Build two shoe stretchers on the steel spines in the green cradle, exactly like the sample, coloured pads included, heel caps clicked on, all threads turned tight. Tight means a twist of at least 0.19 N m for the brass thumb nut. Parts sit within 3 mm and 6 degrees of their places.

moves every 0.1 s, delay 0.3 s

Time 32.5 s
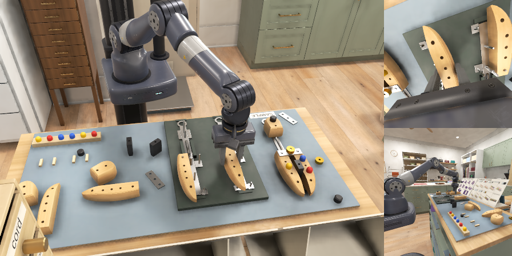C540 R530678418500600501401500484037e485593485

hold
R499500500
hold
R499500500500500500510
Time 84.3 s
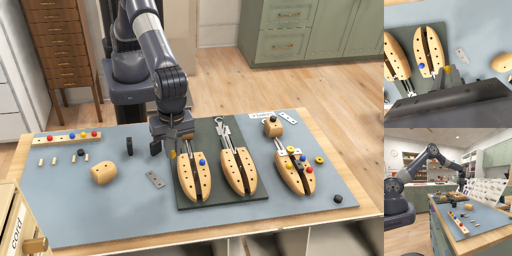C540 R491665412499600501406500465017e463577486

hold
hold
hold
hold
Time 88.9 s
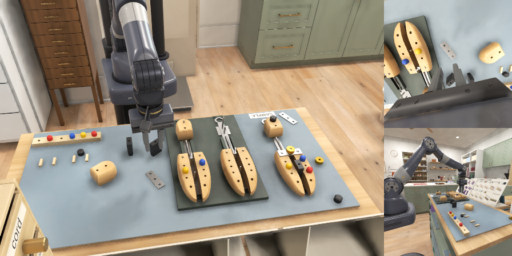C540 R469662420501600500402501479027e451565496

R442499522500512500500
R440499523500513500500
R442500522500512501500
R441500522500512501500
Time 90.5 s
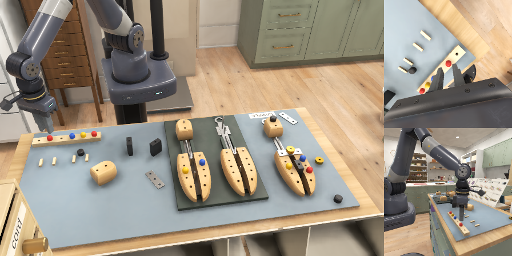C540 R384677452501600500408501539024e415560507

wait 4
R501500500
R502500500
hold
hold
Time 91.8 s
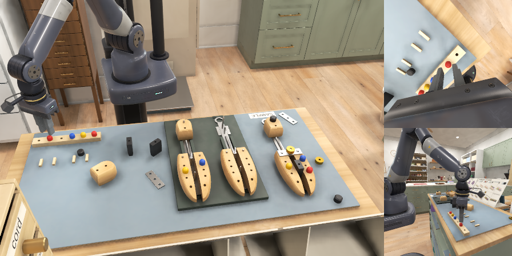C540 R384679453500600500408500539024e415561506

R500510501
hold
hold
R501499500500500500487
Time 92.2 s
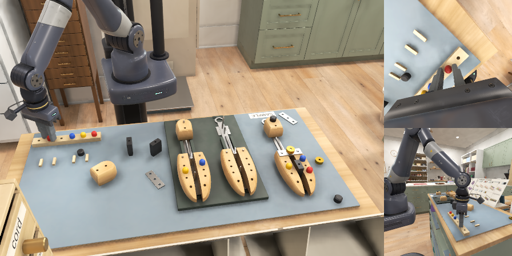C540 R384685452501600500408500539024e413563503

hold
hold
hold
hold
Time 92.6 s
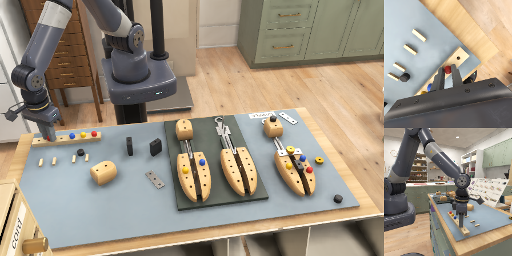C540 R385685452501600500408500539017e413564503

hold
R500490501
R501479500
R509469497500498500500
R520466494500496500500
R535466488500494500500
R546471484500492500500
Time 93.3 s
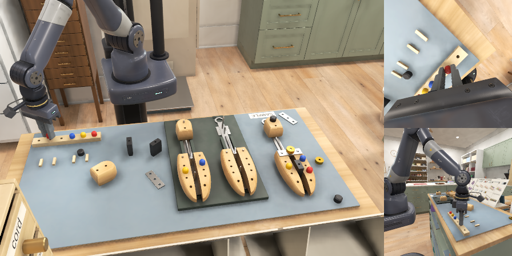C540 R385681452500600500408500539017e414562505

R554478481500490500500
R558484480500489499500
R558491479500489499500
R558495479500489499500
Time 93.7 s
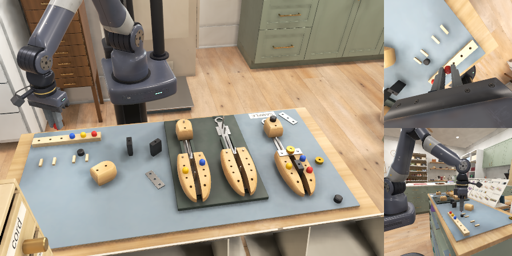C540 R401666446500600500404500530017e426556511

R560498479500489499500
R559499479500489499500
R558500480500489500500
R558500479499489500500
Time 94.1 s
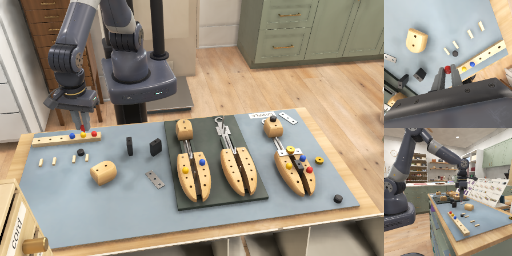C540 R427662437500600501401500513017e436557507

R558500479499489499500
R557500480500489499500
R559500480500489499500
R558500479500490499500
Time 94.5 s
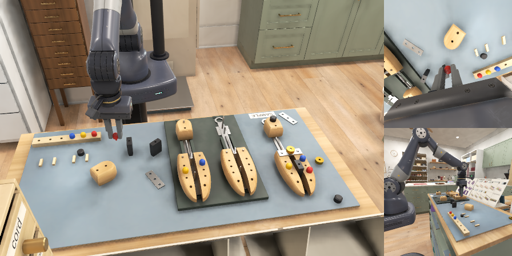C540 R452662427499600500400499496017e446562500

R558499479500490500500
R557499480499489500500
R558501480499489499500
R556503480500489499500
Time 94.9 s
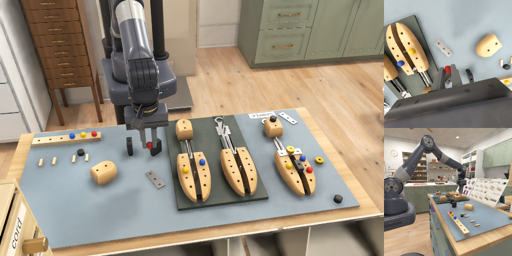C540 R475662419500600501402500482017e455568493

R549511483500491499500
R539518486500493499500
R524520491499495500500
R510517497499498500500
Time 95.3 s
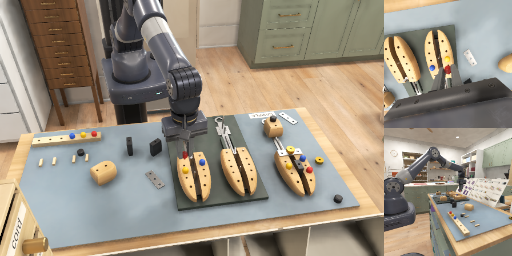C540 R503664409500600501406500465017e471585483

R502509500
hold
hold
hold
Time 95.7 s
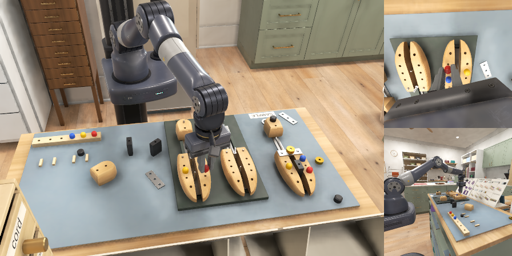C540 R512672405500600501409500459017e475593479

hold
R498499500
R497499500
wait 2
R499499501
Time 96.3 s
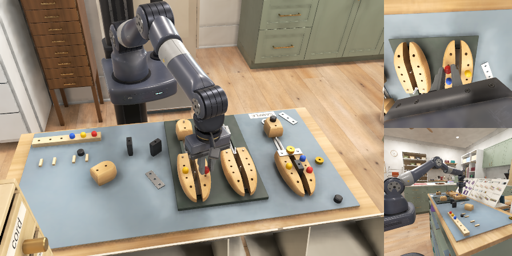C540 R512672405500600501409500460017e475593479

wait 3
R499499501
hold
hold
R499500501
R499502500
R499505500
R499507501
R499508501
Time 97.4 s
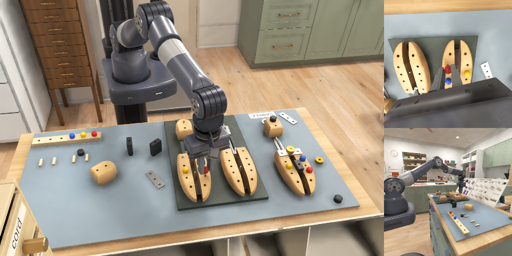C540 R512672405500600501409500460017e475593479

R500508501
R499506501
hold
hold
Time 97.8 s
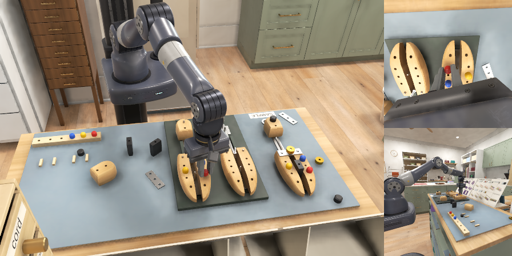C540 R512675405500600501409500460017e475594479

R499500500500500499510
hold
hold
hold
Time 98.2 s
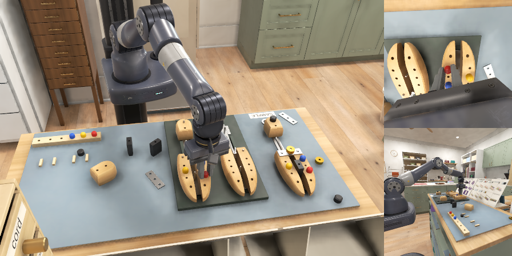C540 R512677405500600501409500460017e475594479

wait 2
R499488501
R498477502
R491470505499502500500
R482471509500504500500
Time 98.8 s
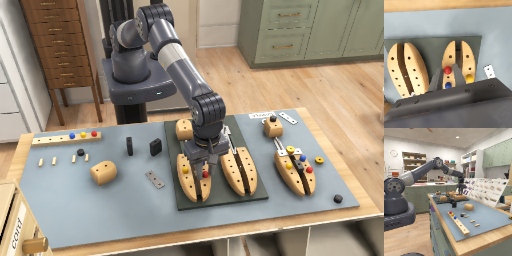C540 R512677405501600501409501460027e475594479

R467476516500508500500
R453484524500512500500
R444491529500515500500
R442497530501516500500
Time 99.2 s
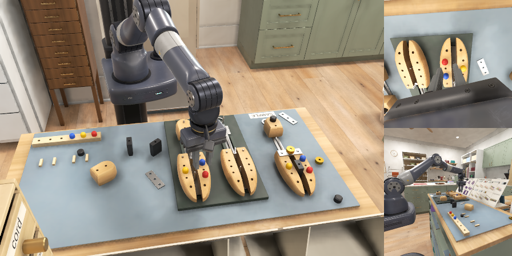C540 R508666407501600500407501462027e472587482

R441500530501516501500
R440500530501516501500
R441499530500515500500
R440499531500515500500
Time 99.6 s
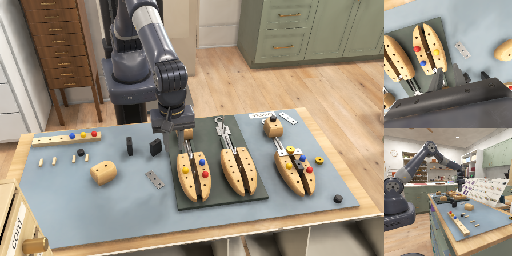C540 R483662420501600500401501485027e456566495

R442499530500515500500
R441500530501516501497
R440501530501516501500
R442503529500515501500
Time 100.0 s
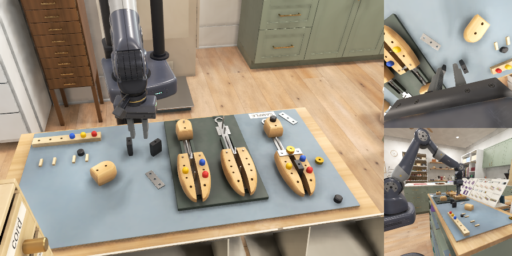C540 R461662431501600500400501505027e448559504

R443508529500515500500
R445514528501515500500
R450522525501513501500
R459528520500511501500
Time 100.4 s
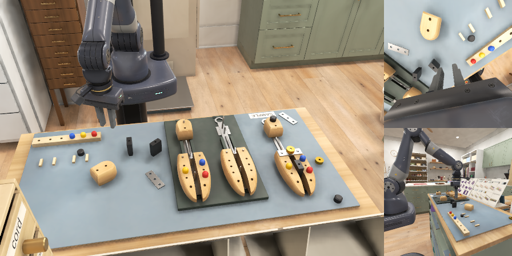C540 R435663444501600500404501529024e438554514

R475527512500507501500
R488521506
R496512502
hold
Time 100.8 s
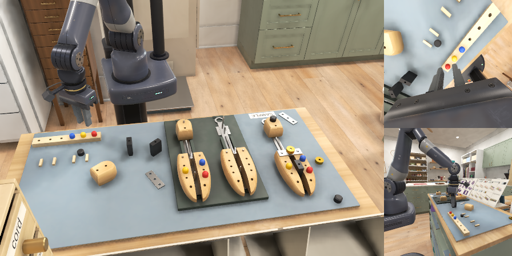C540 R414671455501600500412501548024e430554515

hold
hold
hold
hold
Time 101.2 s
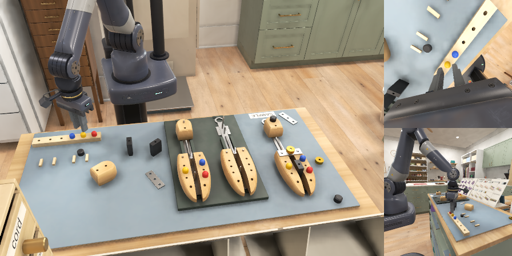C540 R411677457500600500413500550024e427555511

R501500500
hold
R501500500
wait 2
R500507500
R500514500500501500500
R500518501
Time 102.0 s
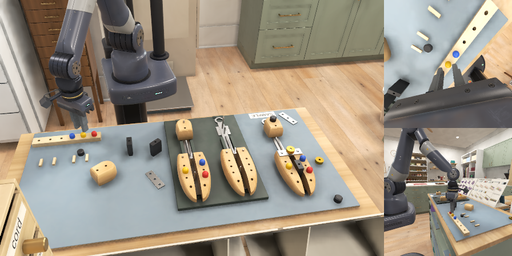C540 R411678457500600500413500550024e427555511

R500516500500500500500
R500510500
hold
hold
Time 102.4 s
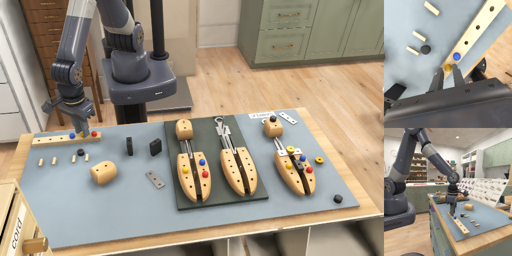C540 R411684457500600501414500550024e426557508

R499499501500500500487
hold
hold
hold
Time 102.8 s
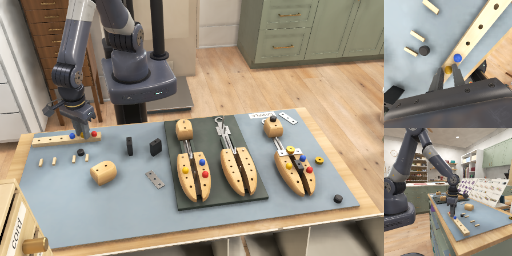C540 R411685457500600501413500550022e426559506

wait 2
R500490500
R501479500
R504470500500499500500
R509466498500498500500
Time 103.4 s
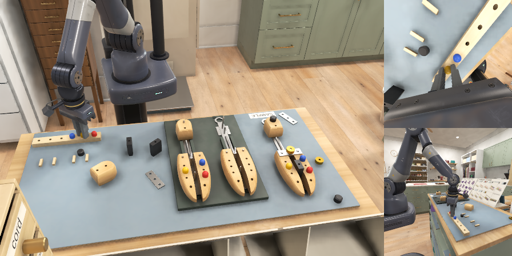C540 R411685457500600501413500550017e426559506

R522465493500495500500
R536469488500492500500
R548476484500489500500
R554484482500488499500
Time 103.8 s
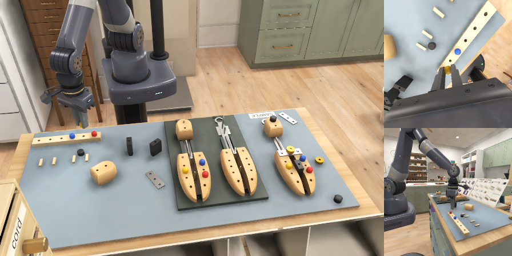C540 R414671456500600500412500548017e429554514

R557492480500487499500
R558497480500487499500
R558499480500487499500
R558500481500487499500
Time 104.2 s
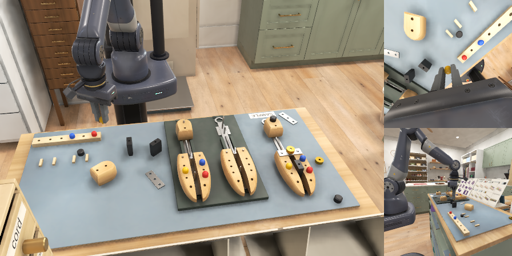C540 R435662448500600501406500533017e437552517

R557501481500487499500
R558500480499487500500
R558500480499487500500
R557500481500487499500
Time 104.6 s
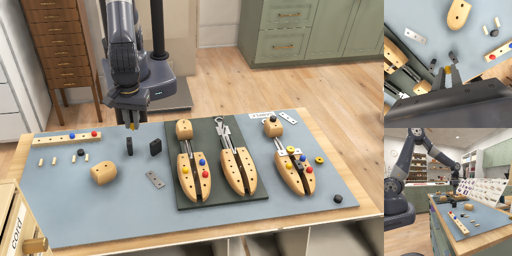C540 R463662438500600501401500511017e448557508

R557500481500487499500
R557499480500487499500
R557499480500487499500
R557500481500487499500
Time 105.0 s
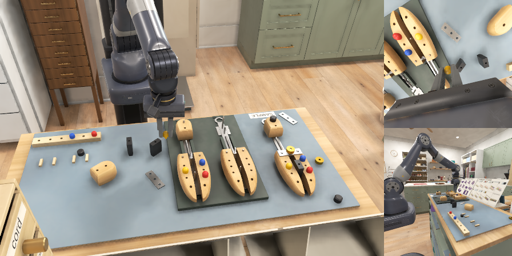C540 R489662429500600501400500491017e460565499

R555501482499488500500
R554503482499488500500
R547511484500489499500
R537519487500491499500
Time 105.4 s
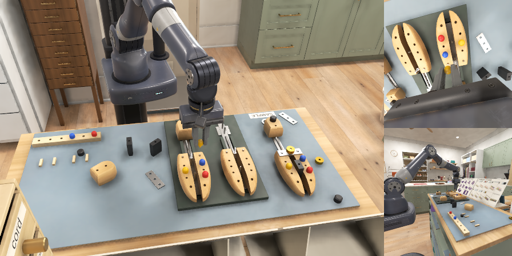C540 R511662421500600501403500474017e470574493

R522520492499495499500
R509516497
R501509499
hold
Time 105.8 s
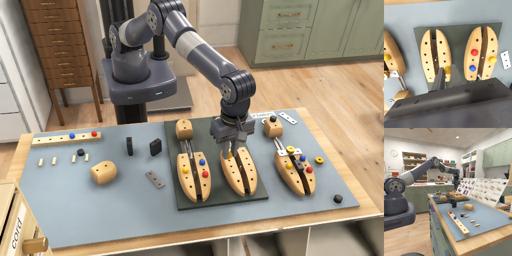C540 R530669415499600501408500460017e483592485

hold
hold
hold
hold
R498498501
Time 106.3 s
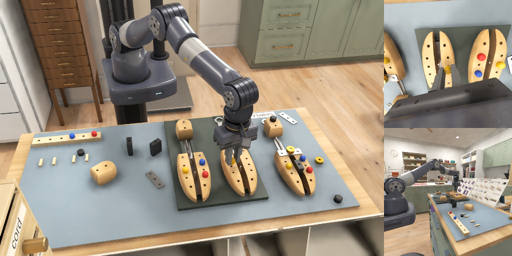C540 R531672414500600500408500460017e485595483

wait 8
R499501501
R499503501
R499505501
R499506501
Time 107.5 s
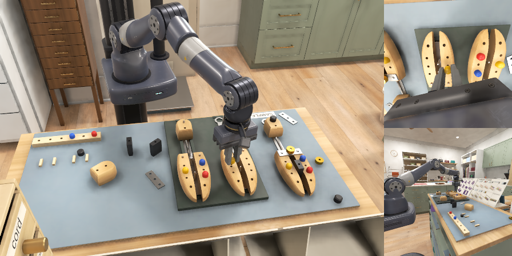C540 R531672414500600500408500460017e485595484

R499508501
R499509501
R499505500
hold
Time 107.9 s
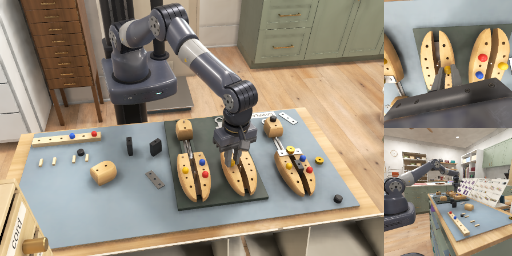C540 R531675415500600500408500460017e485596483

R498500501
hold
hold
R499500501500500500510
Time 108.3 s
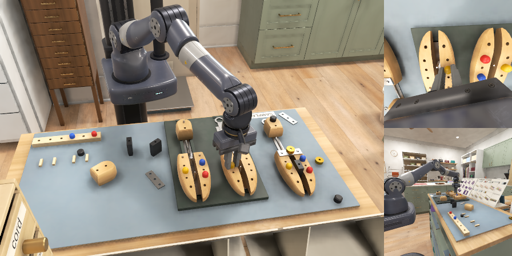C540 R531677415500600500408500460017e485596483

hold
hold
hold
hold
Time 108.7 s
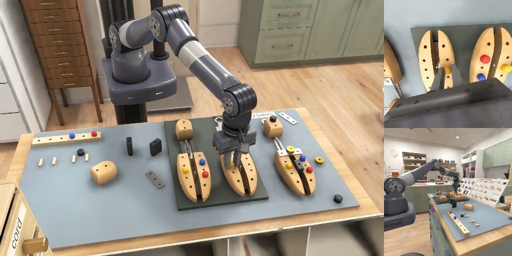C540 R531677415500600500408500460023e485596483

hold
R499489500
R500478501
R504470506500499500500
R510470515500499500503
R520475527500498500500
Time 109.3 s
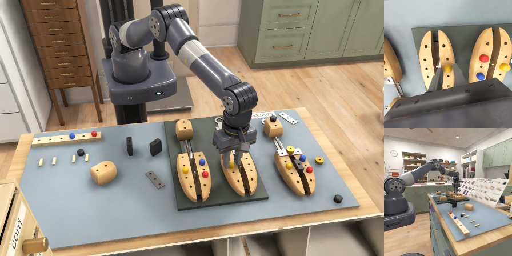C540 R531674415500600500408500460027e485596483

R529483538500497500503
R536491545500496500500
R538496548500496500503
R539499550500496500500
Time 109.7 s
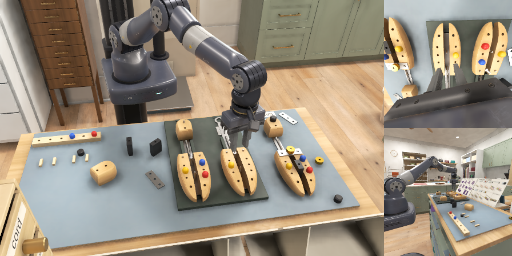C540 R540663425500600500410500457033e488588491

R539500550500497500500
R539502550501497500500
R539504549501496499505
R539508549500496499500
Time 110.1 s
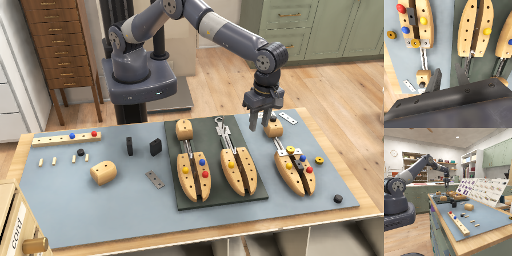C540 R555662443499600500412499453036e493585499

R537511548500496500500
R537515548500496500500
R536519546500497499500
R531526540501497499500
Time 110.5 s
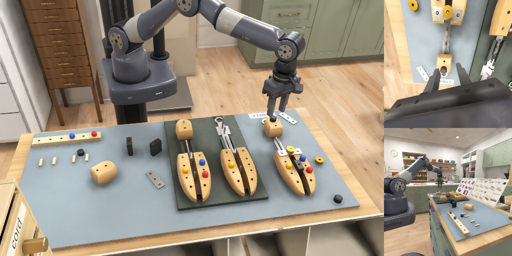C540 R575666467499600500415499447041e505588511

R526530533501497500500
R516527521
R506519510
R501510503500500499500
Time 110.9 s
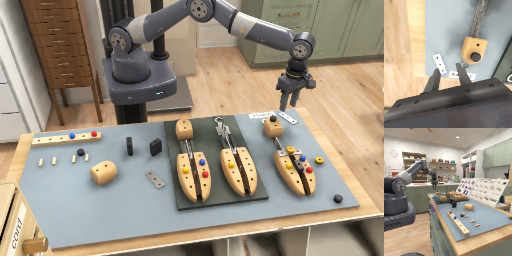C540 R589677485499600501418499443041e514597518

hold
hold
R499506501
R499514501
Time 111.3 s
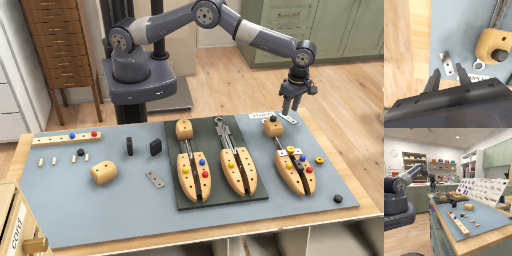C540 R591682487499600500418500443041e516600519

R499517501
R499514500
R499508500
hold
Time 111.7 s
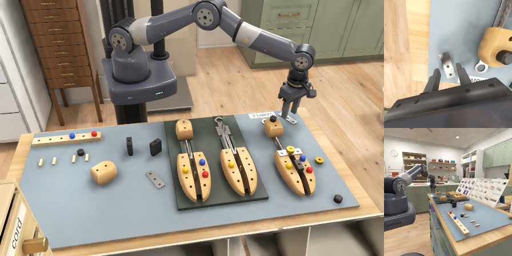C540 R591687487499600501418500443041e517601519

hold
R499499500500500500477
hold
hold
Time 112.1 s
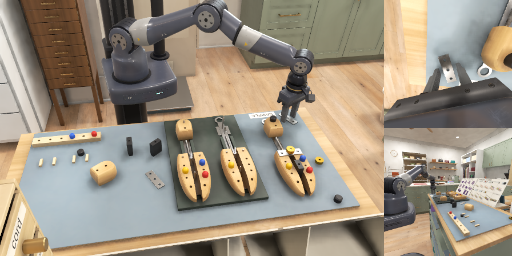C540 R591690487499600501418500443041e517603518

hold
hold
hold
hold
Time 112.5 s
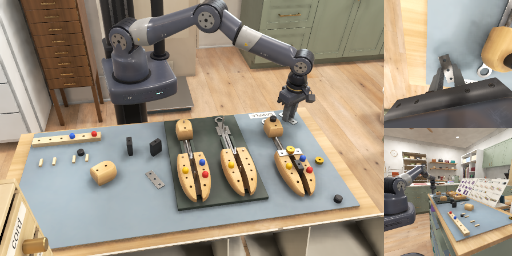C540 R591690487499600501418500443024e517603518

hold
R498489500
R496478498500498500500
R489466491500494499500
R481460482500490500500
R471460473500485500500
R465466465500481500500
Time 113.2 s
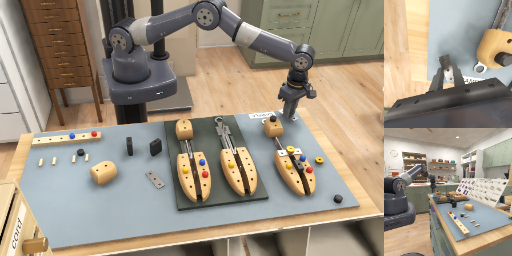C540 R591684486499600501419500441024e516601518

R461473461500478500500
R459479459500477501500
R457484458499476501500
R457488458499476500500
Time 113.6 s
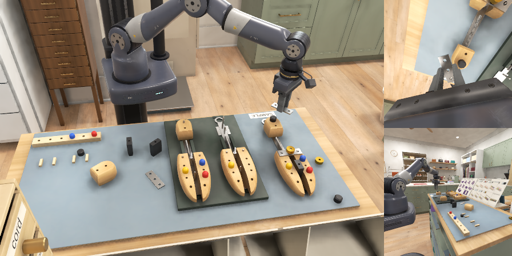C540 R576667471500600501439501420024e505586513

R456492457500476500500
R456495456500476500500
R457499456500475500500
R458502458499476500500
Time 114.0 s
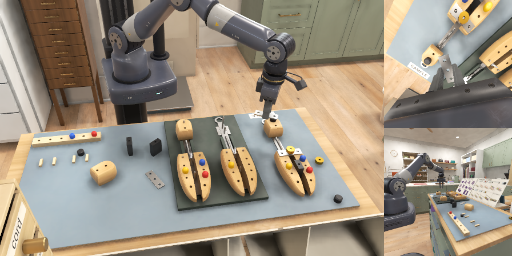C540 R560662455500600501467501406024e497581507

R463511464499479501500
R472518473500484501500
R482520483500490500500
R491516492499495499500
